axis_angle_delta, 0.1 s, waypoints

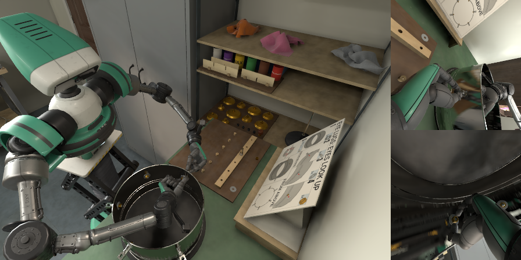R 461 -29 117, 21 98 0, -64 14 -75, 10, tips 17 29 106, 18 64 108, 6 44 64, -10 43 57, -22 41 52. L 474 12 116, -22 -97 1, -87 20 45, 0, tips 15 -38 124, 16 -53 125, 7 -45 63, -10 -43 56, -22 -42 51. Base. Camera 664 -488 833, -23 70 -68, 95 32 0

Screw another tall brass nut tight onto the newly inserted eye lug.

right position: 0.0 0.0 -0.2; rotation: -0.23 -0.97 0.00 27.8; gripper: 1.1; thumb: 0.0 0.0 0.0; index: -0.1 0.2 -0.1; middle: 0.0 0.0 1.0; ring: 0.0 -0.3 0.7; little: 0.1 -0.2 0.6
left position: -0.2 0.1 -0.2; rotation: 0.24 0.97 0.00 46.8; gripper: 0.0; thumb: 0.2 -1.2 -0.4; index: 0.2 1.2 -0.4; middle: 0.0 0.0 0.1; ring: 0.0 0.1 0.1; little: 0.0 0.0 0.0
base: 0.0 0.0 0.0
